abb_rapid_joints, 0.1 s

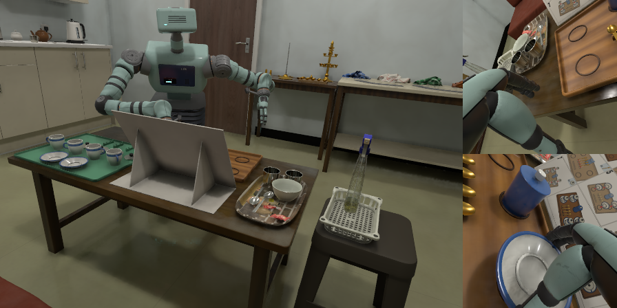R joints 72 34 -57 104 47 -86 85, 586 10 41, 1 6 -100, 94 34 3, 81, tips 13 -18 99, 18 94 101, 3 88 105. L joints -9 63 40 135 85 -83 48, 450 420 165, 0 0 -100, -100 0 0, 81, tips 13 11 103, 18 -89 104, 3 -89 105. Torso joints 18. Base. Camera 1774 108 497, -92 12 -36, 11 99 6
T_ROB_R: MoveAbsJ [72.4,33.6,-57.3,103.7,46.5,-86.3,84.8], vmax, fine, tool0;
T_ROB_R: g_MoveTo 80.6;
T_ROB_R: Set_thumb [13.5,-17.8,98.8];
T_ROB_R: Set_index [17.8,94.2,101.3];
T_ROB_R: Set_middle [3.4,87.5,105.3];
T_ROB_L: MoveAbsJ [-8.7,62.8,40.4,134.6,84.6,-82.9,47.9], vmax, fine, tool0;
T_ROB_L: g_MoveTo 80.6;
T_ROB_L: Set_thumb [12.6,10.7,103.1];
T_ROB_L: Set_index [17.8,-89.3,104.2];
T_ROB_L: Set_middle [3.4,-89.4,105.4];
Set_torso [18.4];
Set_base [0.0,0.0,0.0];

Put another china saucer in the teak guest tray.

T_ROB_R: MoveAbsJ [71.4,33.4,-59.0,101.7,43.4,-82.2,84.3], vmax, fine, tool0;
T_ROB_R: Set_thumb [12.6,-17.2,98.9];
T_ROB_R: Set_index [17.7,90.9,102.6];
T_ROB_R: Set_middle [3.4,85.5,106.1];
T_ROB_L: MoveAbsJ [-8.7,62.7,40.2,134.6,84.4,-82.8,47.8], vmax, fine, tool0;
T_ROB_L: Set_thumb [12.5,10.1,103.2];
T_ROB_L: Set_index [17.7,-88.7,104.3];
T_ROB_L: Set_middle [3.4,-89.5,105.3];
